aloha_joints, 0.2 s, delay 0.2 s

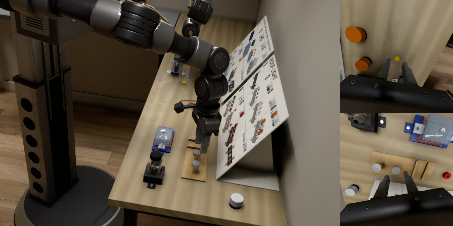R joints 90 3 -123 59 -61 16 -72, 624 -115 73, 0 0 -100, -67 75 0, 38. L joints 88 52 -123 125 -61 -21 -94, 364 343 47, 1 0 -100, -95 -31 -1, 32. Torso joints 834. Base. Camera 886 -1008 773, -33 77 -54, 89 44 9
[1.540, 0.915, -2.153, 2.190, -1.067, -0.362, -1.636, 0.29, 1.573, 0.045, -2.138, 1.022, -1.071, 0.286, -1.250, 0.35, 0.834, 0.000, 0.000, 0.000]

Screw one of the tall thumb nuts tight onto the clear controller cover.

[1.540, 0.913, -2.153, 2.190, -1.068, -0.361, -1.634, 0.29, 1.562, 0.055, -2.138, 1.034, -1.062, 0.270, -1.247, 0.35, 0.834, 0.000, 0.000, 0.000]
